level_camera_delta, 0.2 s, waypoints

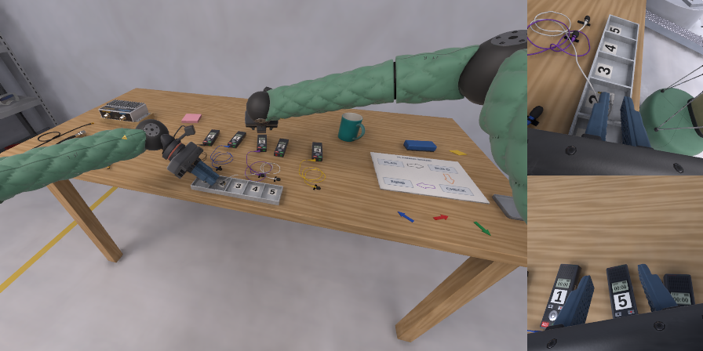R -5 405 787, 1 68 73, 100 0 -1, 57. L -154 441 520, 77 60 -20, -22 -5 -97, 16. Camera 479, 0 64 77, 100 0 0

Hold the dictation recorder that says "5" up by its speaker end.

R500500500 L491464508501498500500
